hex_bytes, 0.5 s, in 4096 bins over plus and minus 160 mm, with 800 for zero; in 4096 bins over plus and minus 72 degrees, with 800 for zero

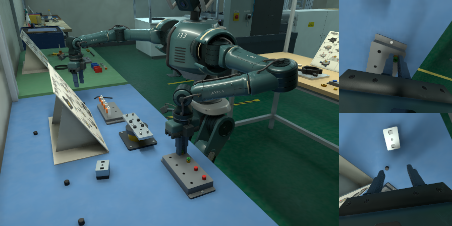R -478 450 1357, 0 100 -1, 9 1 100, 58. L 45 512 801, 0 100 0, 84 0 54, 13. Base. Camera 556, 0 42 91, 100 -1 0

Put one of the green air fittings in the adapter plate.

80080080080080080077FA50777615800800800FFA800800800
